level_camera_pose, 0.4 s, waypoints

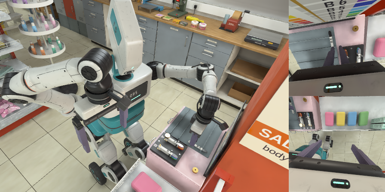R -94 478 339, 0 100 0, -72 0 -69, 128. L 280 727 494, 0 100 0, -60 0 -80, 20. Base. Camera 785, 4 67 74, 100 -6 0
R476620335500600500428500431128 L570682373500600500440500420020 B500500500

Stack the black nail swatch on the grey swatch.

L577688375500600500440500420020
